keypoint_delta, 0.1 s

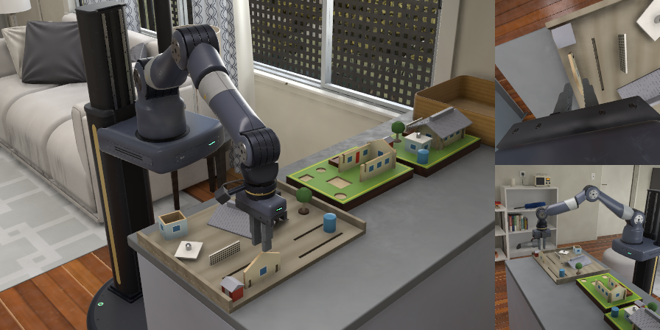R 6 715 1065, 0 100 0, -65 0 76, 22. Base. Camera 822, -2 44 90, 100 3 0

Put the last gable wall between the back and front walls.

R500504499 B500500500
